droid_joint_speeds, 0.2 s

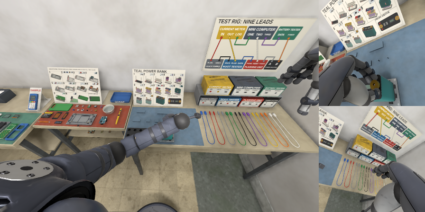R joints 113 53 -69 120 -93 102 -114, 445 -193 560, 0 0 -100, 100 0 0, 96, tips 15 -12 123, 21 106 124, 4 106 125, -13 107 122, -28 104 102. L joints 32 10 -48 90 -7 -100 80, 555 102 122, 0 0 -100, -77 -64 0, 17, tips 15 -31 124, 23 -63 125, 6 -63 124, -10 -40 65, -22 -39 59. Torso joints 880. Base. Camera 127 27 740, 66 24 -71, 34 -94 0

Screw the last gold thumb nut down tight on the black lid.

[0.00, 0.01, 0.00, -0.01, 0.00, 0.00, -0.02, 0.00, 0.000, 0.000, 0.000, 0.000, 0.000, 0.000, 0.000, 0.000, 0.000, 0.000, 0.000, 0.000, 0.000, 0.000, 0.000, 0.03, 0.12, -0.09, 0.08, 0.14, 0.12, -0.07, 0.99, 0.002, -0.002, 0.001, 0.002, 0.002, 0.002, 0.000, 0.000, 0.000, 0.000, 0.000, -0.005, 0.000, 0.000, -0.005, -0.003, 0.000, 0.000, 0.00]
